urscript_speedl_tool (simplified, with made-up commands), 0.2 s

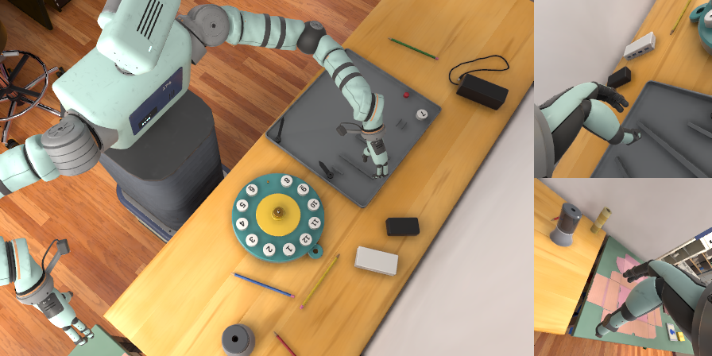R -387 936 84, 1 100 0, 54 -1 -84, 81, tips 13 -10 103, 18 89 104, 3 90 105. L 308 1125 511, 0 100 0, -52 0 86, 42, tips 13 -12 104, 20 -66 105, 6 -66 105. Base. Camera 1198, 1 92 39, 100 -1 0

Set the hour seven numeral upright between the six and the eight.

right: speedl(in_tool([0.000, 0.000, 0.000, 0.00, 0.00, 0.00]), a=5)
right: rq_move(0)
right: set_thumb([0.000, 0.000, 0.000])
right: set_index([0.000, 0.000, 0.000])
right: set_middle([0.000, 0.000, 0.000])
left: speedl(in_tool([-0.284, 0.073, -0.001, 0.01, 0.03, -0.85]), a=5)
left: rq_move(124)
left: set_thumb([0.000, 0.000, 0.000])
left: set_index([0.000, 0.000, 0.000])
left: set_middle([0.000, 0.000, 0.000])
set_base([0.000, 0.000, 0.00])
